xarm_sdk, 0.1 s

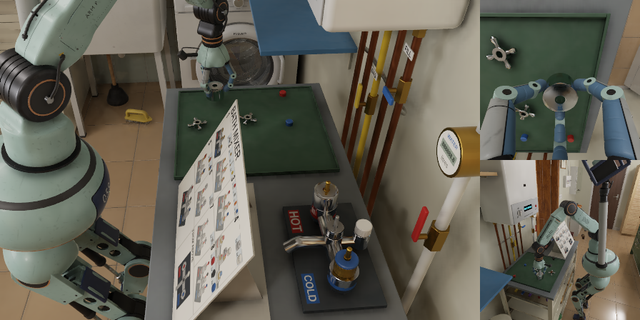R 340 381 70, 0 0 -100, 49 87 0, 50, tips 0 -32 146, 28 16 146, -30 17 146. Base. Camera 349 -807 827, 4 75 -66, 100 -6 0
arm.set_servo_cartesian([339.9, 380.9, 69.8, -179.7, 0.1, 151.0])
arm.set_gripper_position(299)
arm.move_thumb(0.0, -32.0, 146.0)
arm.move_index(28.3, 16.3, 145.9)
arm.move_middle(-29.6, 17.1, 146.2)
base.move(0.0, 0.0, 0.0)

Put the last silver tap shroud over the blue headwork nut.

arm.set_servo_cartesian([389.2, 365.2, 73.8, -179.7, 0.1, 151.0])
arm.set_gripper_position(210)
arm.move_thumb(0.0, -18.5, 141.7)
arm.move_index(13.2, 7.7, 139.7)
arm.move_middle(-12.8, 7.6, 139.7)
base.move(0.1, 0.1, 0.0)
